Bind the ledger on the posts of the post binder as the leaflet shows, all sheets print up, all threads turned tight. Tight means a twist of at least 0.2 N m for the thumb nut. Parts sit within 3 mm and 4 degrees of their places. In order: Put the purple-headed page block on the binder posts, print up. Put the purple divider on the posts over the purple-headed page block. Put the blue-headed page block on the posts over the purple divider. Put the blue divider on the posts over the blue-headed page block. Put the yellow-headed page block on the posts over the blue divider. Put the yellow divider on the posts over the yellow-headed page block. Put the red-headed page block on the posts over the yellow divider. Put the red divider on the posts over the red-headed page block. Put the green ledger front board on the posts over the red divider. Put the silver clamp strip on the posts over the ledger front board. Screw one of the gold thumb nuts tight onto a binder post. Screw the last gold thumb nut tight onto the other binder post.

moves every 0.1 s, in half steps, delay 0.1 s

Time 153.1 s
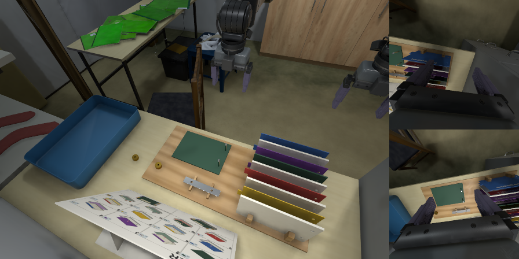C550 R522604386500600500591500458094e559557469 L605602350500600500591500458094e665556417

hold
B502497500
B507490500
B515480500
B522470499
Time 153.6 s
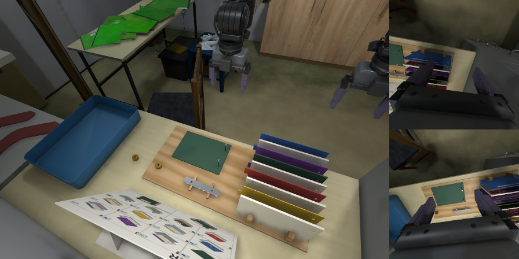C550 R519604386500600500591500458094e556557468 L602602349500600500591500458094e663556417

B528462499
B532456499
B535452500
B537449500
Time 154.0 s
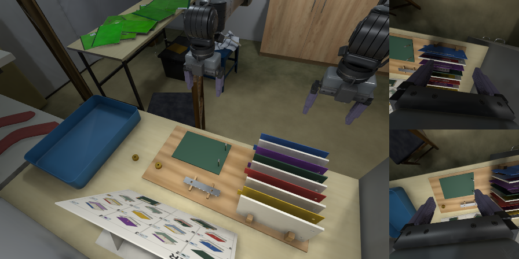C550 R497604382500600500591500457094e537557465 L580602345500600500590500457094e643556413

B537449499
B535452499
B532456499
B528461499
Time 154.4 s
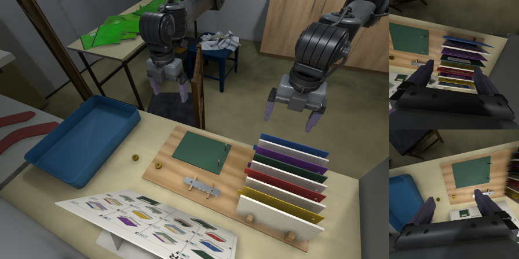C550 R470604377500600500590500457094e510557459 L552602340500600500590500457094e616556407

B523468500
B516477500
B509488500
hold
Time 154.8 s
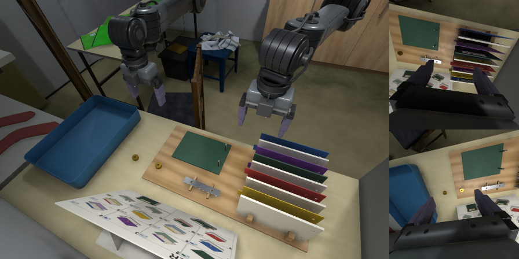C550 R454604374500600500590500457094e492557456 L536602337500600500590500457094e598556404

hold
hold
hold
hold
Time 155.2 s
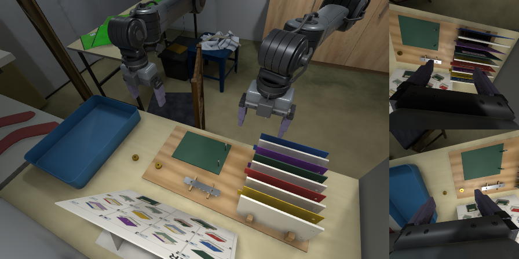C550 R454604374500600500590500457094e491557456 L537602337500600500590500457094e597556404

hold
hold
R500500497499498502500
R497498490498494503500
R493494477493486505500
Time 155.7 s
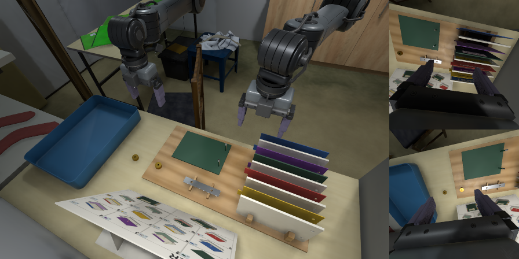C550 R454604373499600499591500458094e491557456 L537602337500600500590500457094e597556404

R490490461487476510500
R490488449483468515500
R490482436481458518500
R488476422477450523500
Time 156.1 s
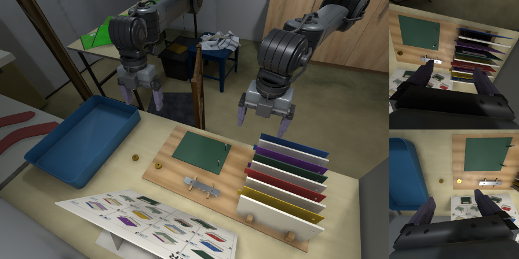C550 R452602364492599488597506478094e489557455 L537602337500600500590500457094e597556404

R494470411473444527500e476494489
R500462403472436532500e474494487
R509454395470428538500e471492485
R518446390468424544500e468492485
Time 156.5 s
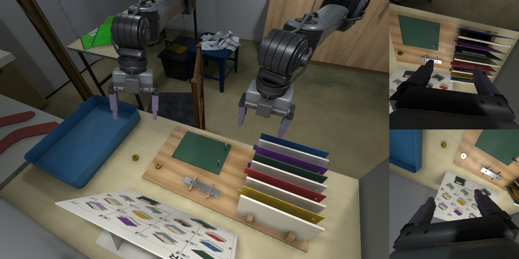C550 R451594343482591463594527520094e483555452 L537602337500600500590500457094e597556404

R533440391467420548500e466490486
R549434393466414552500e463488486
R564430400464412556500e461484485
R572426409460418557500e455480483
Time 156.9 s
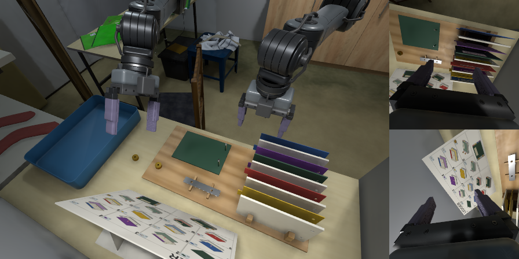C550 R460581319485570431550566556094e476553448 L537602337500600500590500457094e597557404

R576420417457424558500e448476479
R576418430454430558500e442472477
R575422444451434556500e439466477
R574432464451438556500e438460479
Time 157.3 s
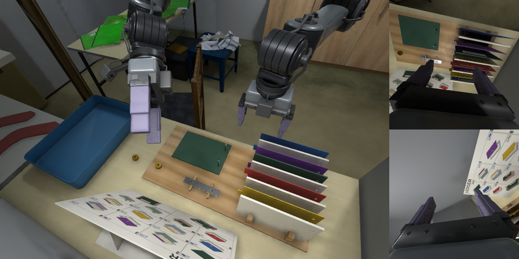C550 R477564303506541409485591540094e464547443 L537602337500600500590500457094e597557404

R569442483452442554500e438456482
R563454501454444553500e441454484
R553466516453446550500e443454488
R542478531456448547500e446454491
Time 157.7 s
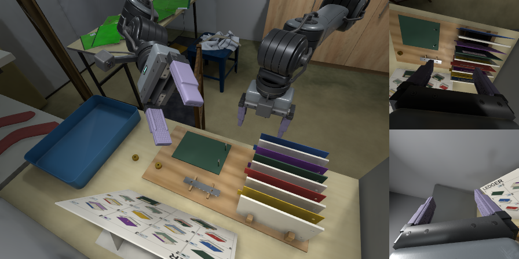C550 R492552300536516408441580491094e451538438 L537602337500600500590500457094e597556404

R528486542457452542500e449452493
R516494551459454539500e452452496
R507500556463458534500e456454498
R497504559465462528500e459456501
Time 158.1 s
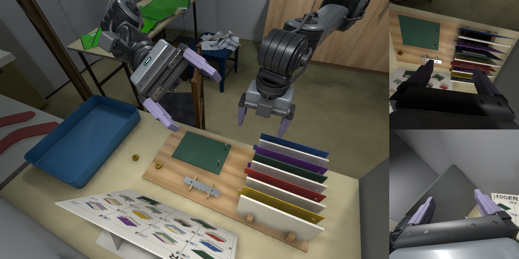C550 R497550310564504423432548445094e440528437 L537602337500600500590500457094e597556404

R487504561467464525500e465458503
R482504562470468522500e471462505
R478504557474472517500e473466505
R476504553477476513500e476470504
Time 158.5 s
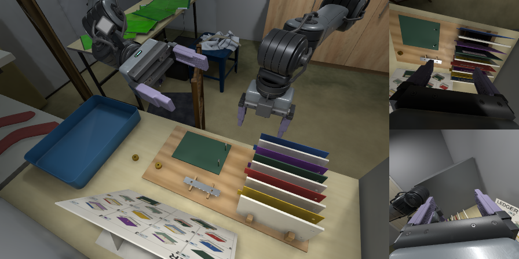C550 R494551324581501442443520421094e432519438 L537602337500600500590500457094e597556404

R476502547481480511500
R478502541485482509500
R481502534488486506500
R486500524489490504500
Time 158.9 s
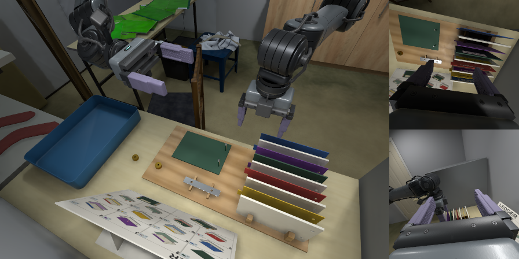C550 R489551334589500454454504411094e427513439 L537602337500600500590500457094e597557404

R490502515495494503500
R495500506
hold
hold
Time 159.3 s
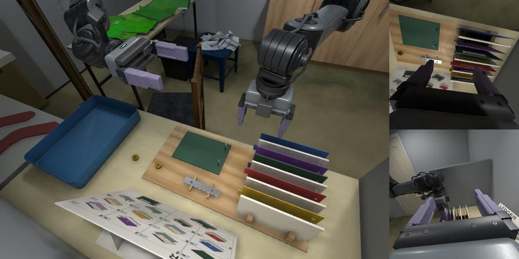C550 R487551337590500457457500410094e426511440 L537602337500600500590500457094e597557404

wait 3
L498502499499498502500
L495506496495490503500
L493512492492482507500
L489516489490474510500
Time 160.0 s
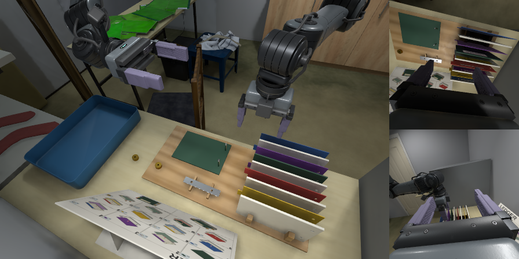C550 R487551336590500457457500410094e426511440 L536602336499600498592501460094e598557404

L484520485486464514500
L481524482484456520500
L478524483483452528500e522502520
L474522482482448532500e528502519
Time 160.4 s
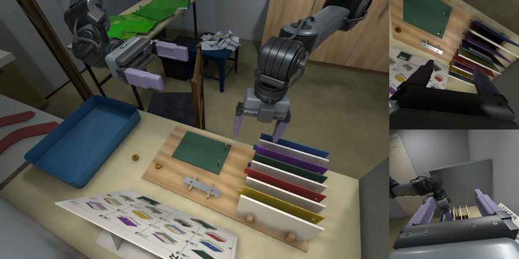C550 R487551336590500457457500410094e426511440 L533607333490599487599508485094e601557406

L475520483484444536500e528502519
L474516485488444541500e530502521
L475510490493446545500e530502521
L476504491496450548500e528502522
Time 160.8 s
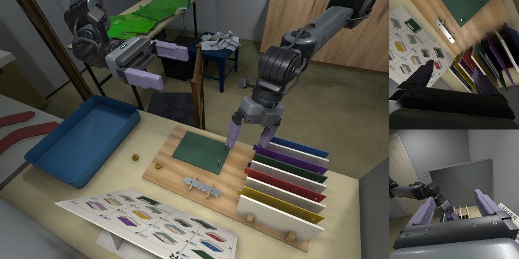C550 R487551337590500457457500410094e426511440 L527611329473591468591535523094e607558410

L478500495496454548500e527500521
L480496500498458547500e526500518
L483494502501466544500e523498516
L488494503503472538500e520498513
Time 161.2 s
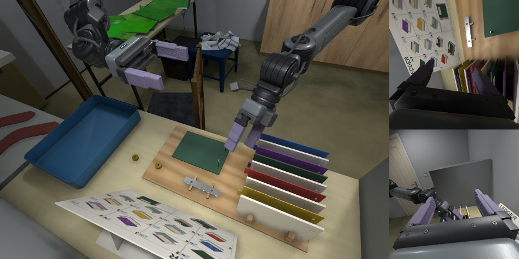C550 R487551336590500457457500410094e426511440 L522611328457577453559563550094e612558415

L489494504504478534500e517498511
L492496507503484525500e513500510
L496496505502492514500e508500506
L497496500501496506500
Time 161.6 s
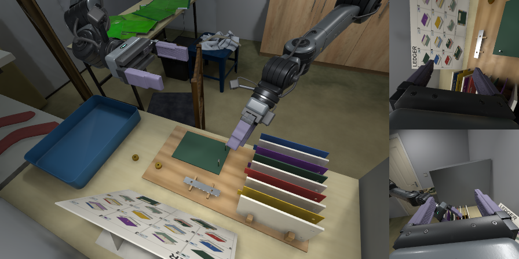C550 R487551336590500457457500410094e426511440 L520610329448566446531574560094e616558417

hold
hold
hold
hold
hold
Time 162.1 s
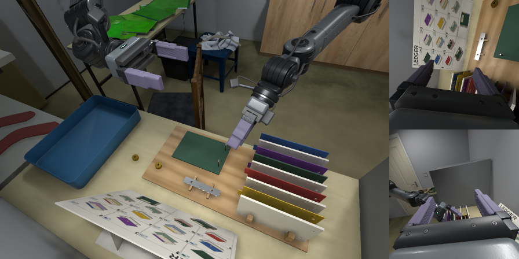C550 R487551336590500457457500410094e426511440 L520610329447565445528574561094e616558418

R500502500
R500504500
R500508500e501508498 Le504508498
R500510500e500512500
R500512500e500512500 Le504514501
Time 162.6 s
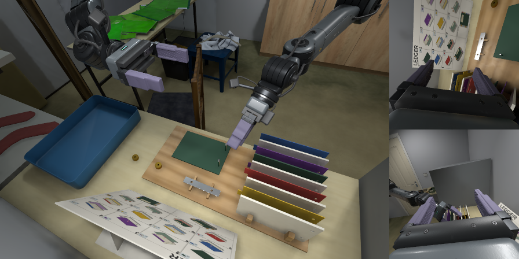C550 R487553336590500457457500410094e426511440 L520610329447565445529574561094e616558417

R500514500e498514499 L500498500e503516502
R500516500e500518500 Le503518502
R500518500e500520500 Le503520502
R500522500e500522500 Le503522502
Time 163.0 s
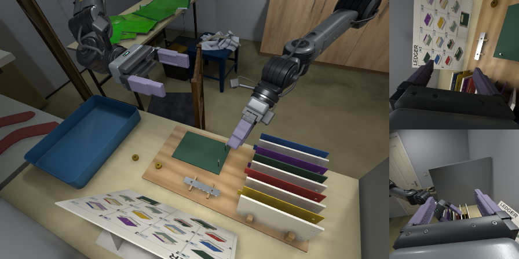C550 R487556336590500457457500410094e426515440 L520610329447565445529574561094e617562418

R500526500e500526500 Le503524502
R500526500e500528500 L500498500e504526501
R500528500e500530500 Le503530500
R500530500e500530500 Le502532501
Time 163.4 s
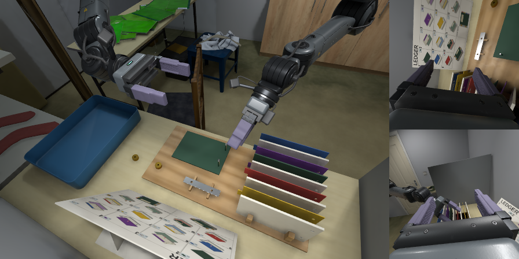C550 R487562336590500457457500410094e426520440 L520609329447565445529574561094e617567418

R500532500e500532500 Le502534501
R500534500e500534500 Le500536500
R500538500e500538500 Le501538498
R500538500e500538500 Le500538497
